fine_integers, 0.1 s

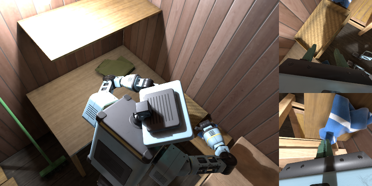R 524 -401 100, 21 -48 -85, 92 39 1, 3. L 464 84 258, 44 -37 -82, -89 -32 -33, 60. Base. Camera -352 -215 1446, 50 30 -81, 63 -77 11
52440,-40118,10027,14684,22012,-4005,297,46364,8407,25774,23527,-18108,9371,5972,0,0,0

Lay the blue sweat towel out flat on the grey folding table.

53046,-39941,12913,15794,22882,-3108,513,46350,8381,25769,23533,-18109,9366,5972,3,7,2
